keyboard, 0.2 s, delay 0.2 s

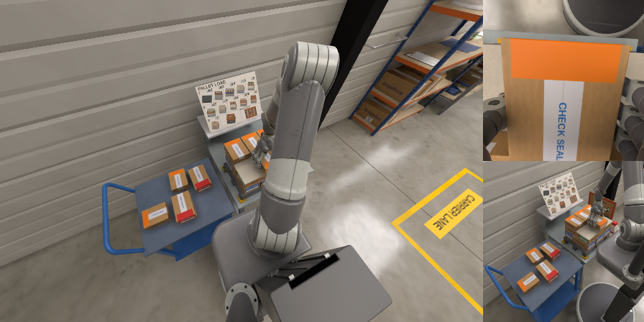R 148 782 558, 4 100 -8, -89 0 -46, 109, tips 0 -68 176, 30 64 178, 0 63 178, -30 63 178. Base. Camera 1079, 0 82 57, 100 0 0

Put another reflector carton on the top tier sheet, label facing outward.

> a1 f6 w3 x15
